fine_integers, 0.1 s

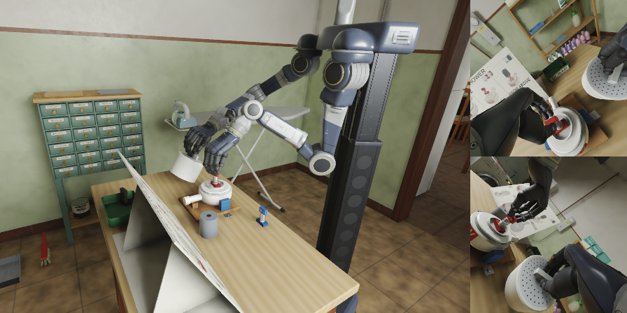R 552 29 133, 48 31 -82, 32 81 50, 9, tips 15 32 125, 21 56 126, 4 57 126, -12 50 122, -27 53 109. L 463 177 135, 4 -3 -100, -89 -46 -3, 13, tips 14 -32 124, 19 -61 126, 5 -60 125, -13 -54 122, -28 -56 109. Base. Camera 450 1039 536, -6 -92 -38, -100 4 5
55216,2895,13266,6138,25793,6095,897,1519,3248,12482,2067,5636,12568,356,5654,12550,-1205,5017,12174,-2748,5253,10947,46268,17673,13520,-26798,16367,-789,1303,1439,-3246,12374,1868,-6053,12586,459,-6046,12542,-1252,-5356,12165,-2759,-5580,10918,0,0,0

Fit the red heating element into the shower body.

55217,2868,13297,6135,25782,6102,0,1619,4948,11982,1970,4458,12114,453,5113,12292,-1205,5013,12175,-2795,5317,10940,46146,18396,16074,-27170,16101,-1248,3610,1539,-1546,12374,1968,-7553,12586,459,-7446,12542,-1252,-7256,12165,-2759,-7180,10918,-1,-5,-1
